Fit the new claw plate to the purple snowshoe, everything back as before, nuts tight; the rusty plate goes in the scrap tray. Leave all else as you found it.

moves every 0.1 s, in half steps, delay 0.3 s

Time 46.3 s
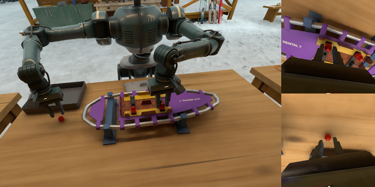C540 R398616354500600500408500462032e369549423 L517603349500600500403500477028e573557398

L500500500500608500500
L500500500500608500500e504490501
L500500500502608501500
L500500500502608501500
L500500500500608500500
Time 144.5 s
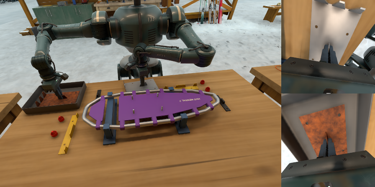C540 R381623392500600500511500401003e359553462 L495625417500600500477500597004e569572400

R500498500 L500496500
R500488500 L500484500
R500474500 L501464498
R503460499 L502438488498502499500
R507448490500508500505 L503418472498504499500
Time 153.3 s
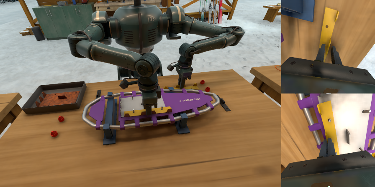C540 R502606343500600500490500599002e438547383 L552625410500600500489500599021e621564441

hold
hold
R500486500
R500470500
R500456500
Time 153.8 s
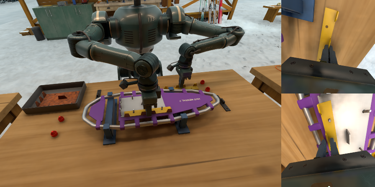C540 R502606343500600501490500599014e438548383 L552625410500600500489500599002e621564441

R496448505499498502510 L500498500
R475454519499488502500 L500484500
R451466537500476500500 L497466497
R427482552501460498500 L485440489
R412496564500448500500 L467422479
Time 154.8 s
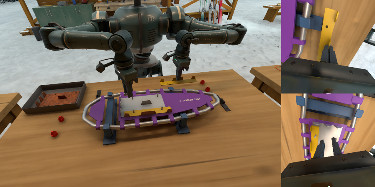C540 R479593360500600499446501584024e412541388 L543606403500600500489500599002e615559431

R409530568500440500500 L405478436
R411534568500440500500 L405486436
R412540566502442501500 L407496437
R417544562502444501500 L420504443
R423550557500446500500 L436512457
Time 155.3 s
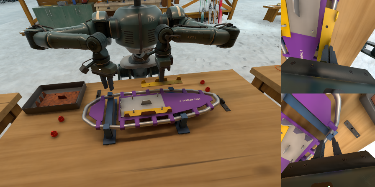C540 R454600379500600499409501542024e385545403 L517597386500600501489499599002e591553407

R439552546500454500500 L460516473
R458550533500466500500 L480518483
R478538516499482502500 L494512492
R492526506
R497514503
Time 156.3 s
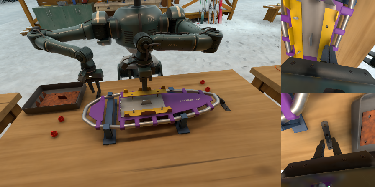C540 R432618396500600500401500489024e365554430 L499600374500600500489500599002e570554397

R500508500 L497508501499500504500
R500510500 L500510500
R500510500 L500510500
R500512500 L500510500
R500512500 L500510500
R500510500 L500512500
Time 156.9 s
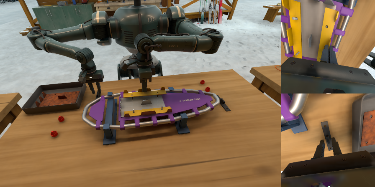C540 R432619396500600500401500490024e365554430 L499601374498600500489500599002e571555398

R500510500 L500512500
R500510500 L500510500
R500510500 L500508500
hold
L500502500
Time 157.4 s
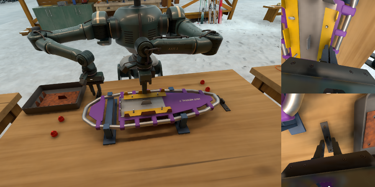C540 R432623396500600500401500490024e366555429 L499605374498600500489500599002e571557398

R500500500501500498476 L500500500500500500512
hold
hold
hold
hold
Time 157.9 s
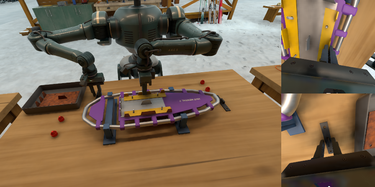C540 R432624396500600500401500490020e366556429 L499606374498600500489500599008e571558398

hold
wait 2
R500482500 L500486500
R501460498 L504470501500500500510
R509428492e504476489 L521462500500496500500
R522406484e513468473 L546462500500488500500e516488503
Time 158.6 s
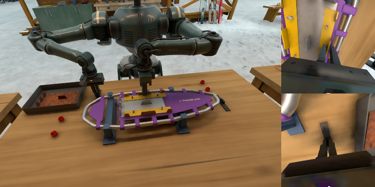C540 R432624396500600500401500490007e365556430 L499606374498600500489500599014e571558398

R546406468 L582464501500472500500e568484524
R568418452501500503500 L608468503500456500500e595482539
R587436439 L619472502500450500500e594486547
R595456432 L621480503502448501500
R598476429 L621484503503448499500
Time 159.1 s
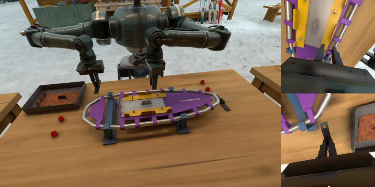C540 R439602391501600500401501490007e368549424 L512595374498600499473500596024e580554401

R603488428 L623488502503448499500
R603498428 L621496501501448498500
R600508429 L623502503501448498500
R585518437e553502473 L621508503503448499500e555500572
R569524449e574508471 L621516501502448501500e550500568
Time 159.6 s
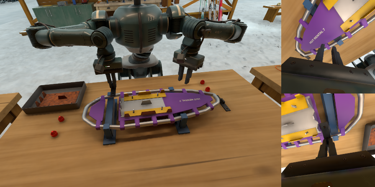C540 R466593371499600501401499490007e392542397 L546590375498600499430499571024e604552417

R545524464498498499500 L618528500500448500500e538506567
R523522480 L613542500501448498500
R507514492498500499500 L600560503501448498500
L584574501501450498500
L559580500501460498500
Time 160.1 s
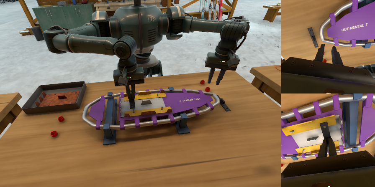C540 R485598358500600501401500489007e415543387 L581596375499600500404499528024e619553437

L534576498498470499500
L515556499498482499500
L504534501
L500516500
hold
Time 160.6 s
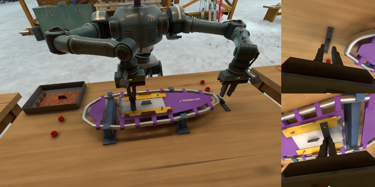C540 R485599357500600500401500489007e416544386 L598616375500600500401500490024e623558446

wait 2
L498502499
R499502497 L498506499
R499506497 L498510499500502500500
R500510500 L500510500
R500510500 L500510500
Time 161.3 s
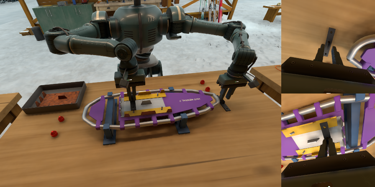C540 R485599357500600500401500489007e416544386 L598619375500600500401500489024e623560446

R500510500 L500512500
R500510500 L500512500
R500510500 L500510500
R500510500 L500510500
R500510500 L500512500
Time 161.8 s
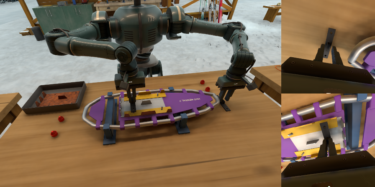C540 R485602357500600500401500489007e416545386 L598622375500600500401500490024e623561446

R500510500 L500508500
R500510500
R500506500
R500502500
R500500500500500500511 L500500500500500500476
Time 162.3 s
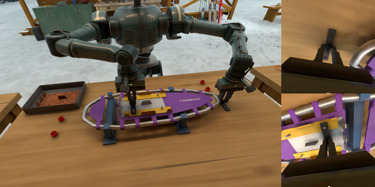C540 R485604357500600500401500489007e416547386 L598625375500600500401500490024e623561446

hold
R500500500
hold
hold
hold
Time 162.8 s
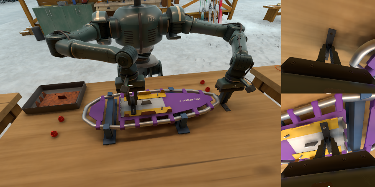C540 R485605357500600500401500489018e416547386 L598625375500600500401500490011e623561446

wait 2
R500484500 L500484500
R500468500 L498464499
R496448501 L492436499e501474496
R484438499500500500522 L480412498e499474491
R449446496500496500500 L458404493e491480474
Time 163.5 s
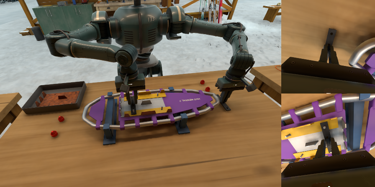C540 R485604357500600500401500489018e416547386 L598623375500600500401500490007e623561446

R413466497500492500500 L437412488503500499500e484476457
R388488496500490500500 L415426483
R380504495500488500500 L400444483
R378518495502488501500 L393462480
R378524495502490501500 L390474477
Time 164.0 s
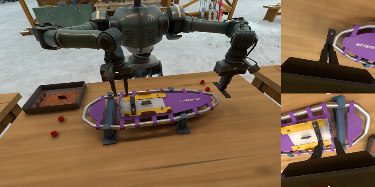C540 R471590357500600500401500485039e407541390 L586599373500600500401500489007e621555441

R380530495500490500500 L385486478
R382532494499488502500e435514559 L385494478e438488432
R382538494499488502500e443512560 L385502478
R384542495500488500500 L385510478
R386548495500490500500 L385518478
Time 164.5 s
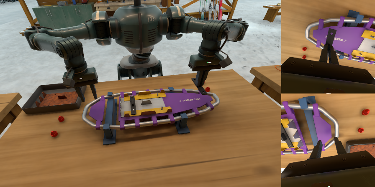C540 R437596356501600500403501475040e383546404 L555591367500600501401500489007e609552421

R392550495499490502500 L392522478
R409550496499490502500 L409526482
R432548497500492500500 L431526486
R457538497 L454524492
R482526498 L477520495
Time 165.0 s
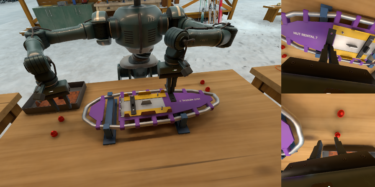C540 R408607355500600500406500466040e371551419 L527594362500600501401500489007e587552404

R496514501 L492512499
hold
R500500500
hold
hold
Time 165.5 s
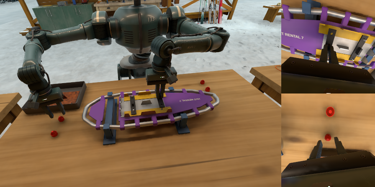C540 R398617354500600501407500462040e369553423 L515600360500600500401500489007e578555400

R501504498 L501504498498498499500
R503508499498500499500 L503508499
R502512501 L502510501
R499512502 L500510500
R500510500 L500512500
R500510500 L500512500
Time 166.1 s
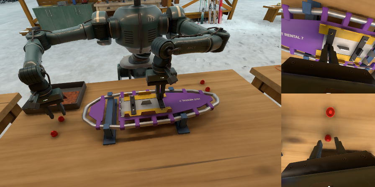C540 R398618354500600500407500462040e369554423 L516601360500600499401500489007e579555400

R500510500 L500510500
R500510500 L500510500
R500512500 L500510500
R500512500 L500510500
R500510500
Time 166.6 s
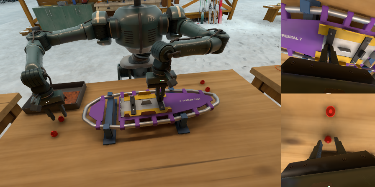C540 R398621354500600500407500462040e369554423 L516604360500600499401500489007e579557400

R500510500
hold
hold
R501500498500500500460 L500500500500500500511
hold
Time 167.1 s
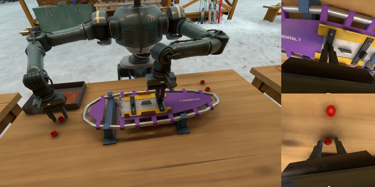C540 R398624354500600500407500462040e369555423 L516606360500600500401500489007e579558400

R500500500
hold
hold
hold
hold
